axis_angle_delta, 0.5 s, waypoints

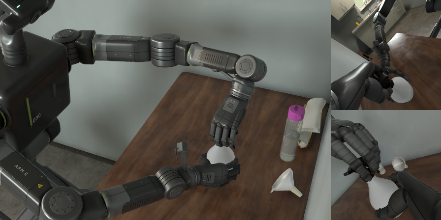R 625 146 66, -10 92 -39, 99 11 0, 80, tips 15 0 125, 21 94 126, 4 94 125, -12 92 122, -27 92 108. L 626 149 158, 0 0 -100, 27 96 0, 23, tips 16 -29 124, 22 -68 126, 3 -66 126, -12 -61 122, -28 -63 109. Camera 864 -711 990, -34 69 -63, 91 41 -4

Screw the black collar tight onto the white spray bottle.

right position: -0.1 0.0 0.0; rotation: 0.59 0.31 0.75 0.1; gripper: 6.5; thumb: 0.0 3.2 -0.2; index: -0.1 -1.7 0.1; middle: 0.1 -1.0 0.0; ring: 0.0 -0.4 0.0; little: 0.0 0.1 0.0
left position: 0.0 0.1 0.8; rotation: 0.09 0.14 0.99 0.6; gripper: 2.9; thumb: 0.0 0.4 0.1; index: 0.0 -0.3 0.0; middle: 0.0 -0.2 0.0; ring: 0.0 -0.3 0.0; little: 0.0 -0.3 0.0
